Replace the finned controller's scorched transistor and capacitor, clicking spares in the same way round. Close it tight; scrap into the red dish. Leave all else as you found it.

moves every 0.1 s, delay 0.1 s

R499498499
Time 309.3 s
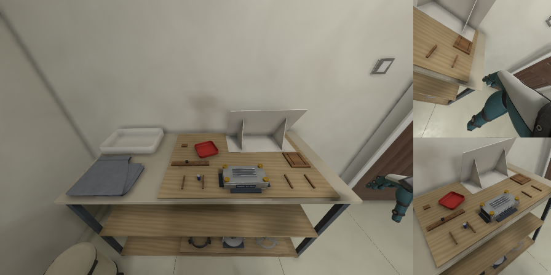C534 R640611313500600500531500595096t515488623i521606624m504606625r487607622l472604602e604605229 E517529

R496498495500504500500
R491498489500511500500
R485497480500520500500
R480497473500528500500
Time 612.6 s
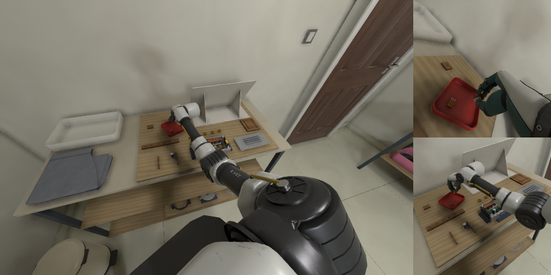C547 R453640420480594526443467575009t515536623i523559625m506560625r490543556l478542551e508608316 E461545

R501510499501501500500
hold
R501499498
hold
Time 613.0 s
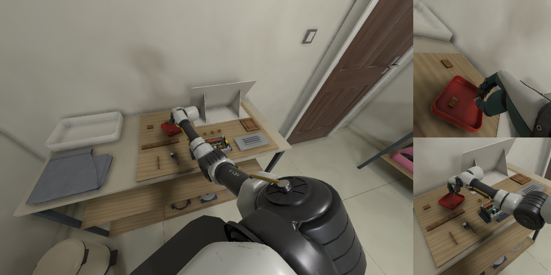C547 R452644421480594527443466575009t515536623i523559625m506560625r490543556l478542551e506607316 E461545

hold
hold
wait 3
R501497498
hold
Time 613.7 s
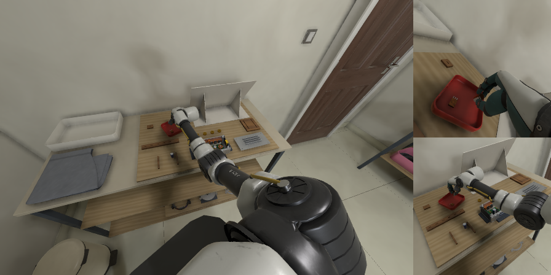C547 R452644420480594527443466575009t515536623i523559625m506560625r490543556l478542551e506607316 E461545

hold
hold
R499506496
R499515495t501520492i498489496
R500519495
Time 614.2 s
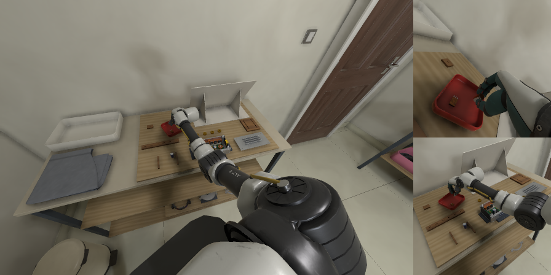C547 R452646420480594527443466575009t515536623i523559625m506560625r490543556l478542551e507608315 E461545

R500515497501500501500
R500508498
hold
hold
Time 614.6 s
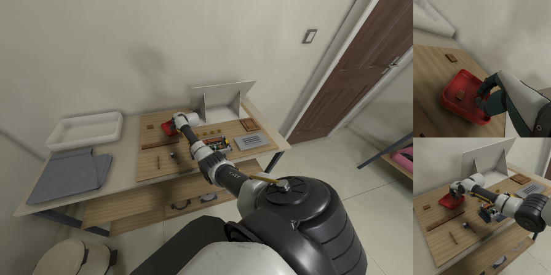C547 R452652419479594528444465575009t515536623i523559625m506560625r490543556l478542551e506609314 E461545

hold
Rt500510497i499495498m500494498
Rt500501500i500499500m500499500
Rt500498500i500502500m500502500
Rt500497500i500504500m500504500
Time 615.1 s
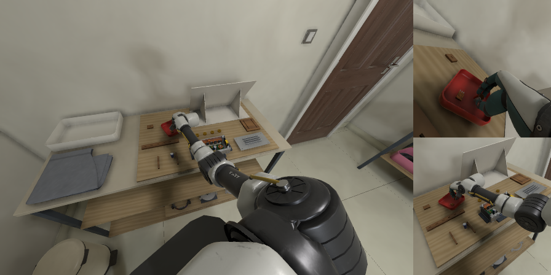C547 R452652419479594528444465575011t515534624i523560625m506561625r490543556l478542551e506609314 E461545

Rt500494500i500506500m500506500r500499502l500499501
Rt500493500i500507500m500506500r500500504l500499503
Rt501495500i500503500m500503500r500499504l500499503
Rr500497504l501499506
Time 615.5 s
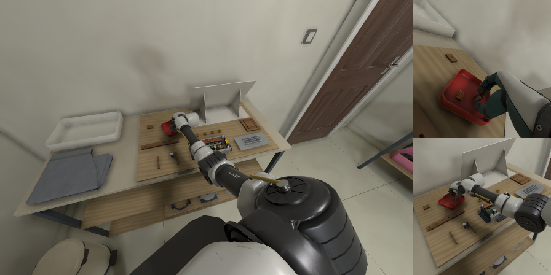C547 R452652419479594528444465575025t514528624i523567625m506567625r490543559l478541553e506609314 E461545

R500494499m501500500r500497504
R500487499t500500501r500498504l501499504
R500482499r500500502
R500482498r500500502
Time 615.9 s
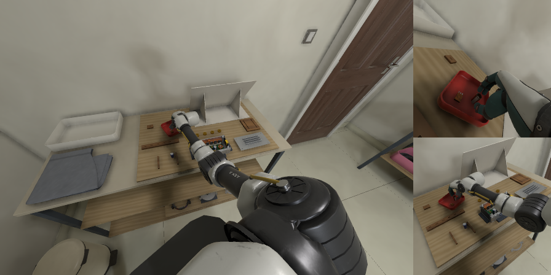C547 R452649419479594528444465575026t515526624i523567625m507567625r490540564l479539559e507609314 E461545

R500486498l500500501
Rr500500502
Rr500501501
hold
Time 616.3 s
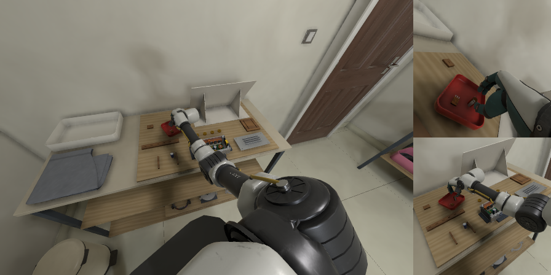C547 R452645419479594528444465575026t515527625i523567625m507567625r490540566l479539560e507609315 E461545

hold
R501487496499503499500i500501501
R504478491499508499500
R507478483497518498500
R511487476496528498500
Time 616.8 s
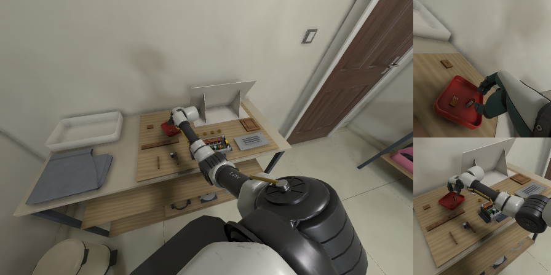C547 R453641418481594528447466578026t515527625i523568626m507567625r490540566l479539560e507610313 E461545

R515491470495537498500
R519493465493544498500
R520493464493546499500
R519494467493543499500
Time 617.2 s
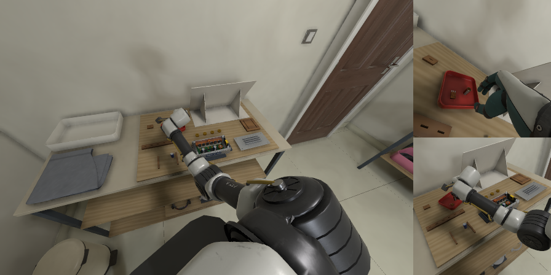C547 R461637406498597525495475597026t515527625i523568626m507567625r490540566l479539560e500617301 E461545

R516495473494536500500
R511495480496526500500
R507497487497516500500
hold
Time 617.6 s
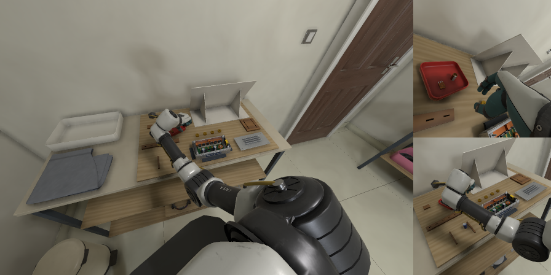C547 R467636397506598518535481592026t515527625i523568626m507567625r490540566l479539560e495616299 E461545

R501498497499503499500
R500498498500501499500
hold
B500501500
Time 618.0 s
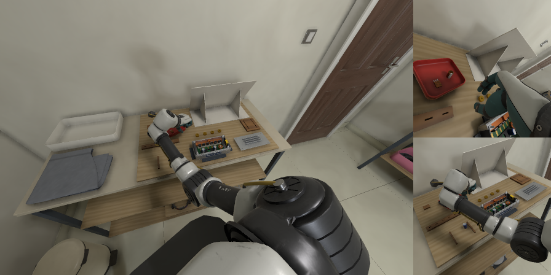C547 R468636395508598516542482589026t515527625i523568626m507567625r490540566l479539560e494615299 E461545

B504509500
B510522500
B515536499
R493498498 B519546499
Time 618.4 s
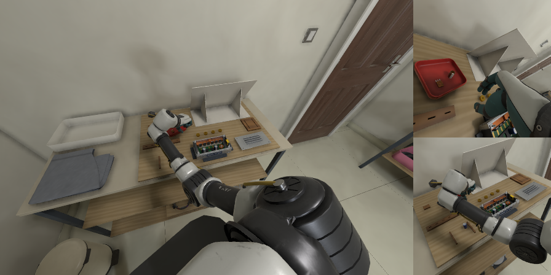C547 R466636395507598516542483589026t515527625i523568626m507567625r490540566l479539560e491615298 E461545

B521549499
B519545499
B515535499
B508519500
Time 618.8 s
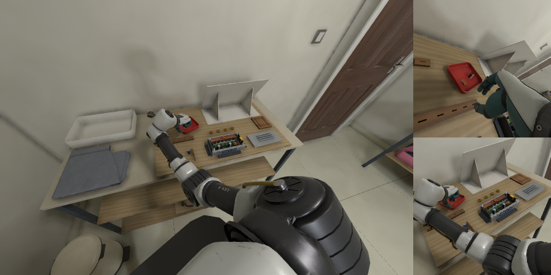C547 R468636395508598516541482589026t515527625i523568626m507567625r490540566l479539560e495615299 E461545

R507499500500500501500
hold
hold
R497498499
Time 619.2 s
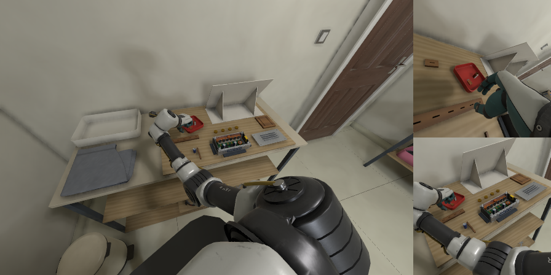C547 R468636395507598516542482589026t515527625i523568626m507567625r490540566l479539560e494615299 E461545

hold
hold
hold
hold
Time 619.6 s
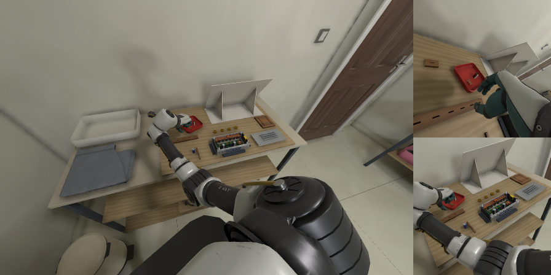C547 R467636395508598516541482589026t515527625i523568626m507567625r490540566l479539560e494615299 E461545

hold
hold
hold
hold
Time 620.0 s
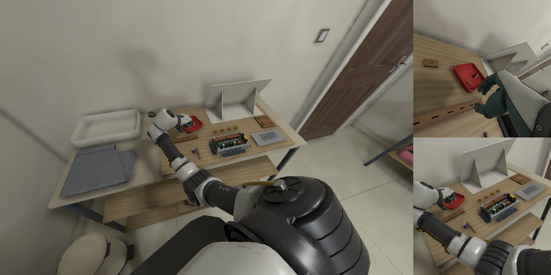C547 R468636395508598516541482589026t515527625i523568626m507567625r490540566l479539560e494615299 E461545

R500499499e501497500
Re502493499
Re503489498
R500499498e503486498
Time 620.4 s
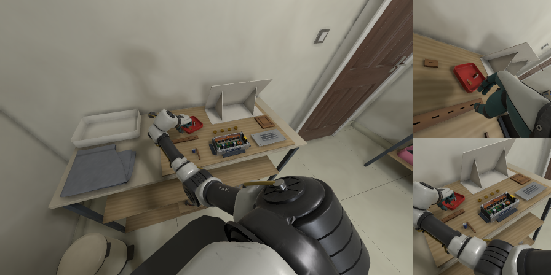C547 R467638396508598516541482589026t515527625i523568626m507567625r490540566l479539560e494614299 E461545

Re503484498
Re504481498
Re504479498
Re504477498
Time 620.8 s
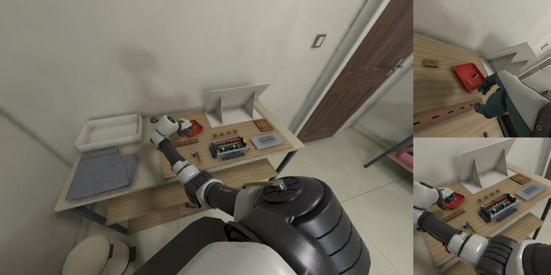C546 R466644397508598516541482589026t515527625i523568626m507567625r490540566l479539560e494616299 E461545

Re503477499
Re503478499
R500499498e502480500
Re502481500
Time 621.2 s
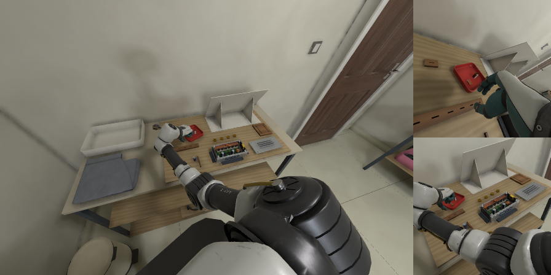C546 R466654398508598516541482589026t515527625i523568626m507567625r490540566l479539560e494616299 E461545

R500498499e501484501
Re501487501
hold
Re500495501
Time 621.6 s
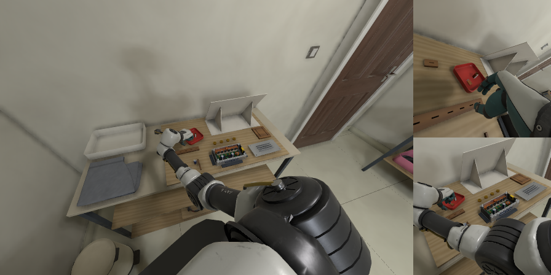C546 R465660398508598516541482589026t515527625i523568626m507567625r490540566l479539560e494616300 E461545

hold
hold
hold
R504497491499509501500
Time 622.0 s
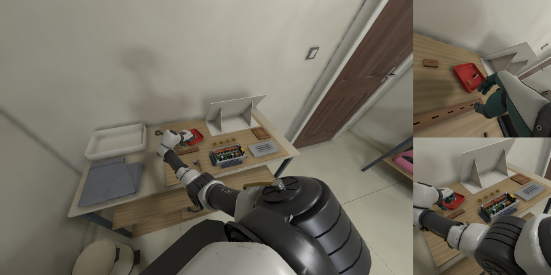C546 R465662398508598516541482589026t515527625i523568626m507567625r490540566l479539560e494616300 E461545

R509497483497520502500
R515497473496533503500
R520497467495542504500
R524498462495549506500
